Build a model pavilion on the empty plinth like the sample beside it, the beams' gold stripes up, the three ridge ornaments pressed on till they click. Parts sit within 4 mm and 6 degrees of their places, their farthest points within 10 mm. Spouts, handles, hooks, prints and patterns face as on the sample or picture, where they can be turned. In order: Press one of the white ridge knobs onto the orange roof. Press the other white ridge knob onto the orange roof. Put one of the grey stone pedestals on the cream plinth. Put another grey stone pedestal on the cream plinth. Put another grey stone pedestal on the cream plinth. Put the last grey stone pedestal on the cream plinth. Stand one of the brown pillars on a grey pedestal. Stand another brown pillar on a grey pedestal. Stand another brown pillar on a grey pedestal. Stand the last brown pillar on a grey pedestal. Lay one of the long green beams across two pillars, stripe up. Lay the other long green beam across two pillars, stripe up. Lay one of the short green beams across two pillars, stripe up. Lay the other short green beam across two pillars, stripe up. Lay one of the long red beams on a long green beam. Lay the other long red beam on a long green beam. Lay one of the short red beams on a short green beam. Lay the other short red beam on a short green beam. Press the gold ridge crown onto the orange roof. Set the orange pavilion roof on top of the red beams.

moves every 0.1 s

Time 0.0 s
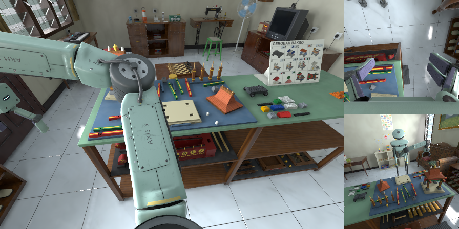C541 R391579321500600500400500495120e478540325

hold
R500497500
R500491500e500491500
R500485500e500484500
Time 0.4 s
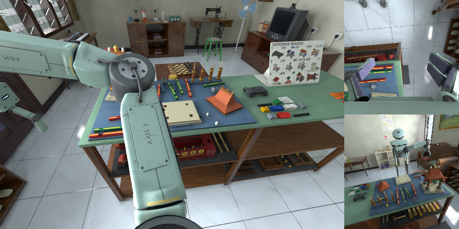C541 R391578321500600500400500495120e478541325

R500485500e501484501
R500492500e500491501
hold
hold
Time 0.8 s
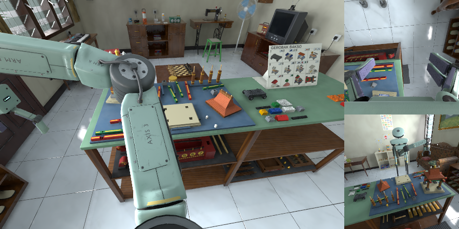C541 R391579321500600500400500495120e478540325

hold
hold
B501500500
B506503498
B515508494
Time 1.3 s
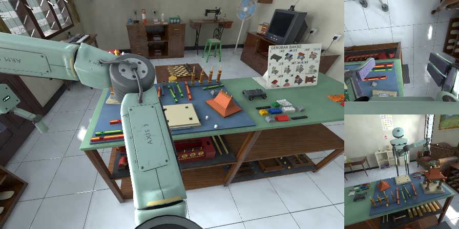C541 R390579321500600500400500495120e478540325

B525513490
B536518486
B545522483
B550524481
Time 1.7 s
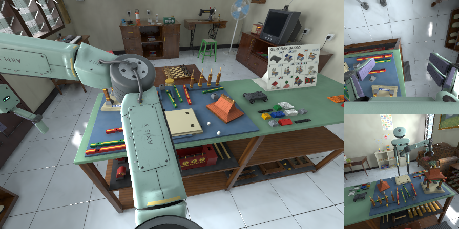C541 R391579321500600500400500495120e479540323

B555526479
B560529477
B561530477
B559529478
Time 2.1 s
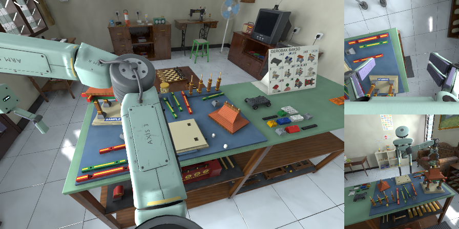C541 R391579321500600499400500495120e479540322

B556527479
R501498499 B553526479
B546523482
B539519485
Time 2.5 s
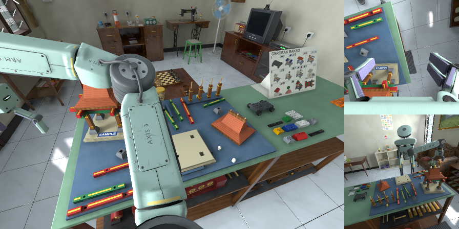C541 R391579321500600499400500495120e479540323

B531515488
B521510492
B510505496
hold
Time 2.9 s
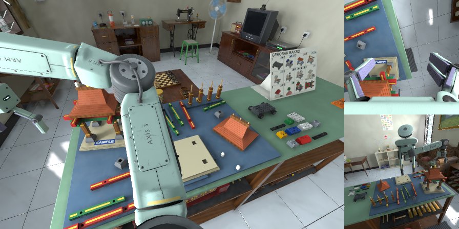C541 R391579321500600499400500495120e478540325

hold
hold
hold
hold
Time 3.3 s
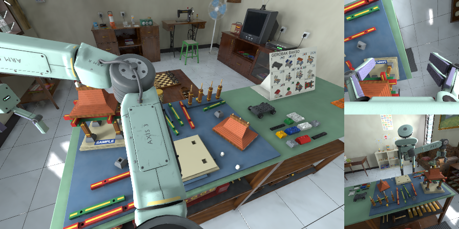C541 R391579321500600500400500495120e478540325

hold
R512502501500504500460
R525505503500508500460
R539507505500512500460
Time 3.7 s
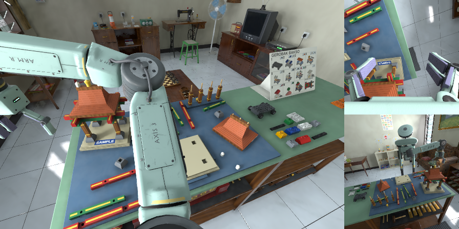C541 R398580322500600500400500503114e483540326

R548509505500515500460
R553510506499516500460
R555510506499517500460
R553510506500517499460
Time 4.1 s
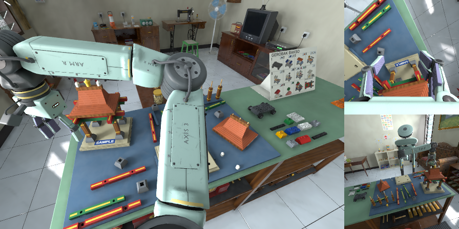C541 R420585324499600500404499527080e506540328

R554510506500517499460
R555510506499517499460
R555510506499517499464
R554510506499517499500
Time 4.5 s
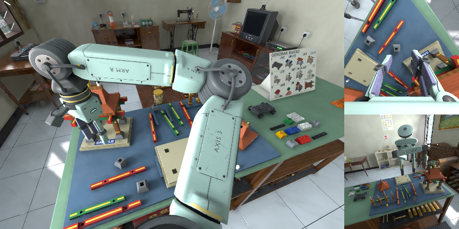C541 R443589327500600500413500550043e530542323

R554510506500517499500
R555510507500517500500e550506473
R554510507499516500500e548507470
R554510506499516499500
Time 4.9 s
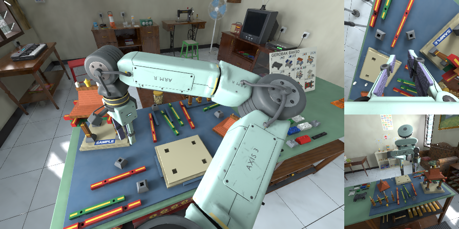C541 R467593329499600500429500570030e552545312

R554510506500517499500
R553510506500517499500
R554510506500517499500
R553510506500516499500
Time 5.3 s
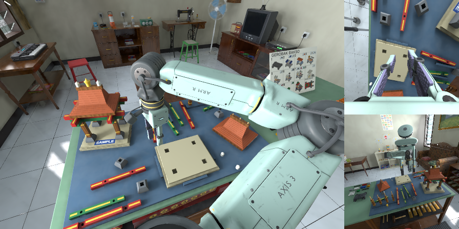C541 R490598332500600500448500586030e569551296

R553510507500516499500
R554510506500517500500
R555510506500517500500
R553510506500517499500
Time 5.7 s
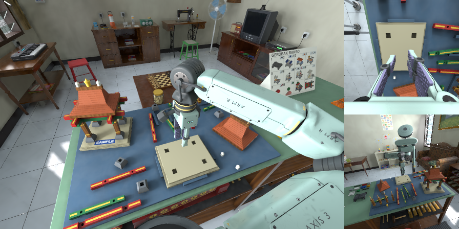C541 R513602334499600500471500596030e581557279

R554510507500517499500
R553510506500516499500
R553510506500516499500
R553510506500517499500
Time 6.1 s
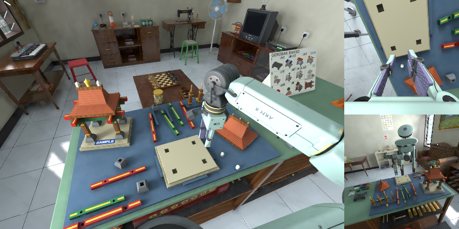C541 R536606337500600500496500600030e586561265

R553510506500517499500
R547511506500515499500
R539513505500512500500
R525517503500508500500
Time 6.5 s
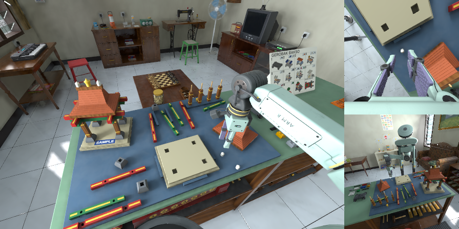C541 R555612339499600499517501599030e588565257

R513519502501504499500
R504513501
hold
R500500500
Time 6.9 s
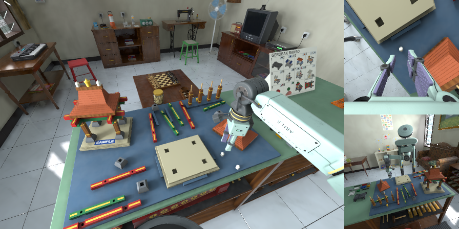C541 R557616339500600500519500598030e589567255

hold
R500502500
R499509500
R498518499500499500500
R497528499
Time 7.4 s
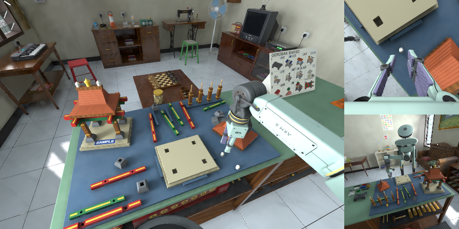C541 R557620339500600500518500598030e589569255

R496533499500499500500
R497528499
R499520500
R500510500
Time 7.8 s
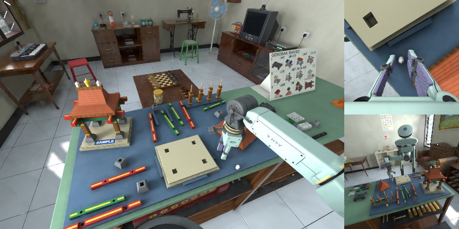C541 R556632339500600500517500598030e589575255

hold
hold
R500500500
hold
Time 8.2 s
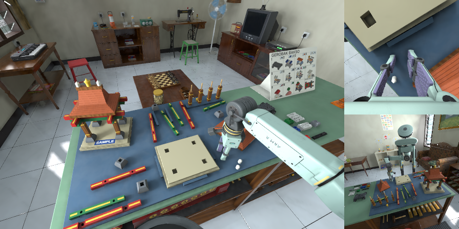C541 R556633339500600500517500598030e589575255

hold
R501496499500502500500
R503489498500505500500
R506484497500509500500
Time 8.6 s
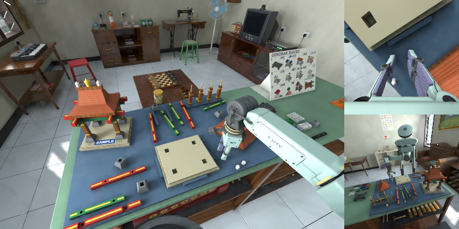C541 R557631338500600500521500598030e589574254

R508482496500514500500
R510481495500517500500
R510481495500517500500
R510484495500517500500
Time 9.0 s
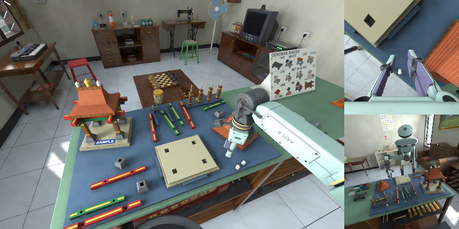C541 R560623336500600500542500591030e589569251

R510490495500517501500
R510494495500518500500
R510497495499518500500
R510500495499518500500
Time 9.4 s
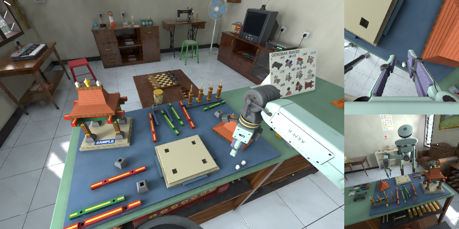C541 R565619334500600500564500577030e589567248

R510503495500518500500
R510505495500517500500
R510508495500516500500
R508512496500513500500
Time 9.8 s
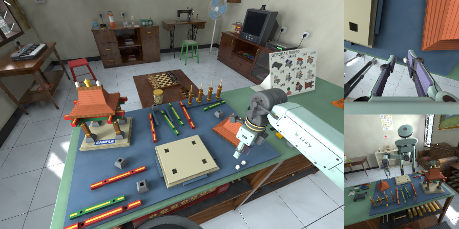C541 R569622332500600500582500558030e589567244

R505516497500509500500
R502513499500505500500
R501506500
hold
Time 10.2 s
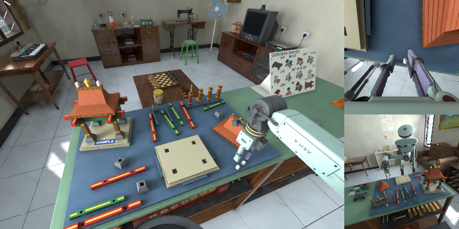C541 R570627331500600500587501550030e589569243

hold
R500499500500500500494
R501494500
R504489499
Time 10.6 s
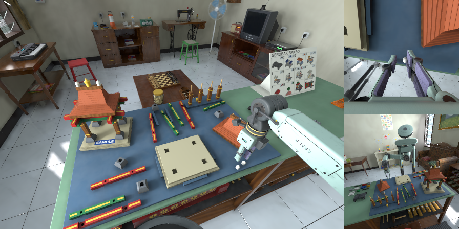C541 R571625331499600500587501550024e589569243

R509491495
R513497493501500499500
R510505494
R506510496
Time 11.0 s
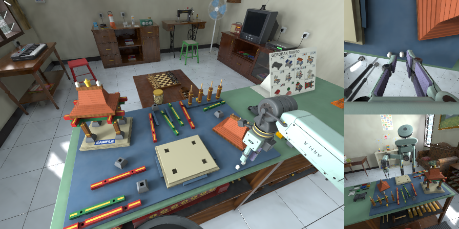C541 R575625329500600501587499550024e589568240

R502508499
hold
R500501500
hold
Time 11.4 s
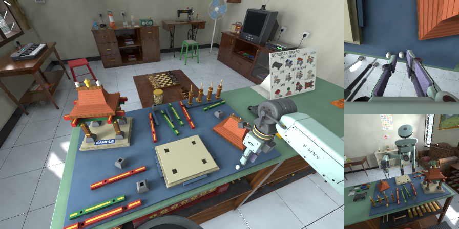C541 R575626329500600501587499550024e589569239

hold
hold
R500506499
R499513499499500501500
R499515499
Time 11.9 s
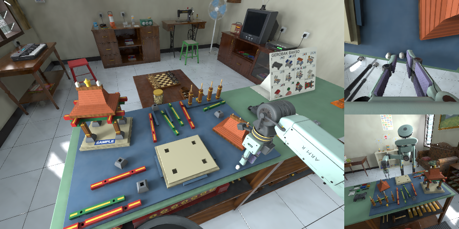C541 R575629328500600500587500550024e589570239

R500514500
R500508500
hold
hold
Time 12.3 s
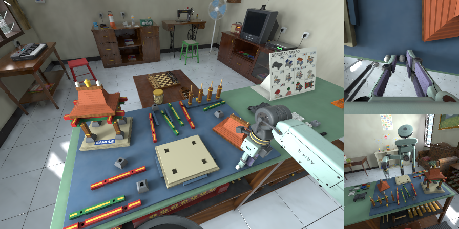C541 R575633328499600500587501550024e589572239

R500500500500500500476
hold
hold
hold
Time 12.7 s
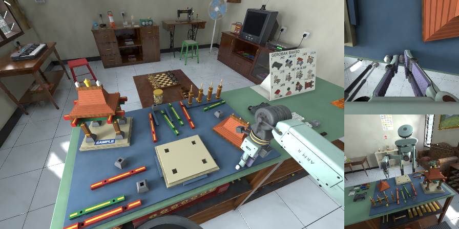C541 R575633328499600500587501550012e589572239

hold
hold
hold
hold
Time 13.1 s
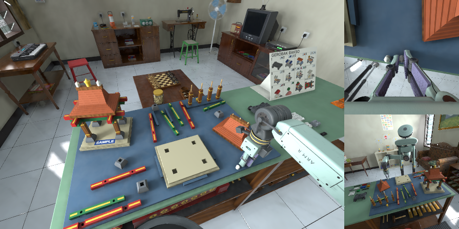C541 R575633328499600500587501550011e589572239

R500498500
R500490501500499500500
R501480504
R504471513500496500500
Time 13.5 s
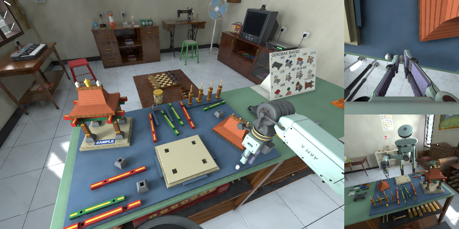C541 R576627330500600500586501551011e589570240

R507467523500493500500
R508465530500492500500
R509462533500491499500
R509461534501490499500
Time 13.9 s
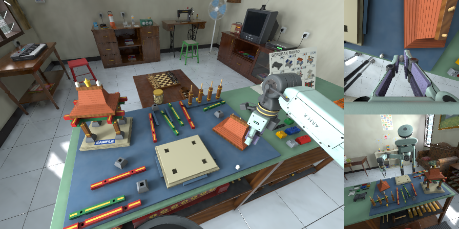C541 R579611343500600500579501562011e588563252

R509461534501490499500
R509464532501491499500
R508472530500491499500
R508488529500491500500
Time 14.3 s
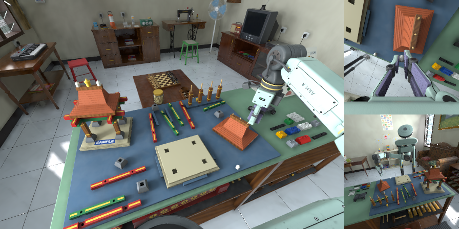C541 R583597356500600500569500572011e585556266

R508502528501492500500
R506515520501495499500
R503519511501497499500
R501514504
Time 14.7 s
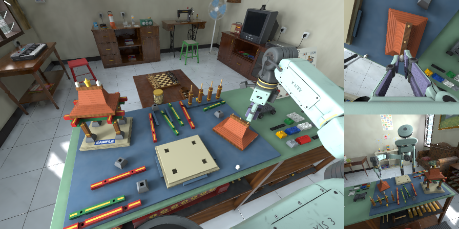C541 R585603364500600500564500577011e583558275

hold
R500501500500500500500
hold
hold
R501504500499500500500
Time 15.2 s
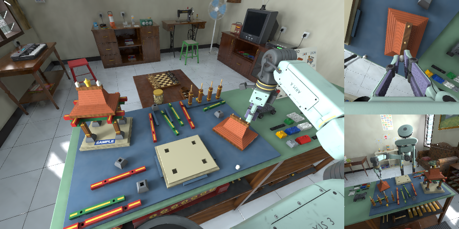C541 R585604364500600500563500577011e583559275

R502507500
R502508500
R501508500
R500508499
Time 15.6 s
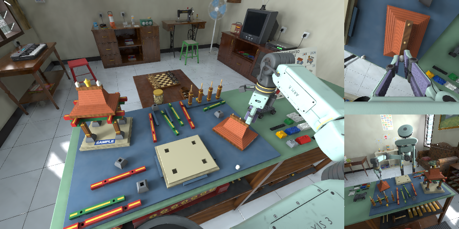C541 R586607364500600500563500577011e583560275

R500509500
R500510500
R500510500
R500510500
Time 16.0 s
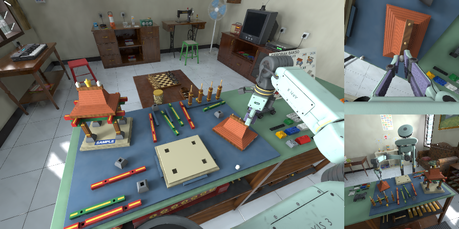C541 R586608364501600500563499577011e584562275

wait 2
R500503500
R500497500
R500495500
hold
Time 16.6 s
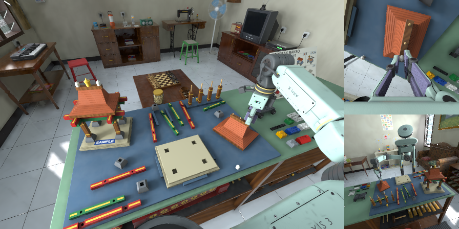C541 R586607363500600499563500577011e583561275

hold
hold
R500502500
R500504500
R500503500
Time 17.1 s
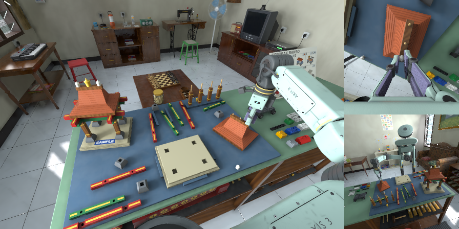C541 R586608364500600500563500577011e583561275

hold
hold
R500501500500500500519
hold
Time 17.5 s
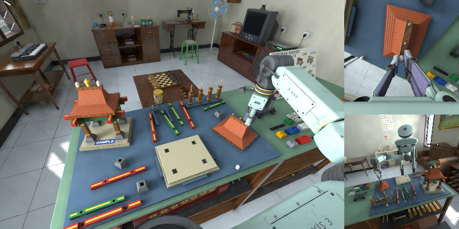C541 R586608364500600500563500577013e584561275

hold
hold
hold
hold
